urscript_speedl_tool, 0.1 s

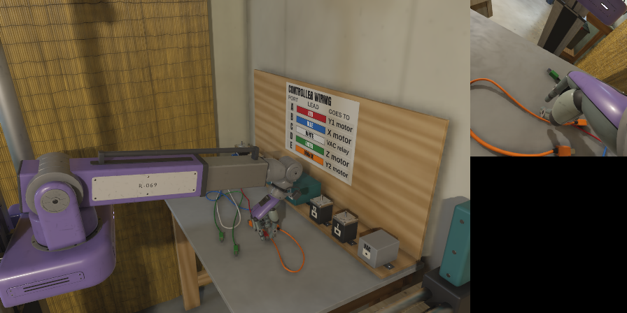R 77 680 938, 16 98 -8, -97 13 -22, 0, tips 15 36 122, 16 63 122, 6 36 87, -8 31 78, -18 32 70. Base. Camera 716, -2 39 92, 100 4 0

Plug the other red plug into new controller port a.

speedl(in_tool([-0.007, 0.012, 0.043, 0.00, 0.00, 0.00]), a=5)
rq_move(255)
set_thumb([0.000, 0.012, 0.000])
set_index([0.002, 0.017, 0.001])
set_middle([0.000, 0.000, 0.000])
set_ring([0.000, 0.000, 0.000])
set_little([0.000, 0.000, 0.000])
set_base([0.000, 0.000, 0.00])
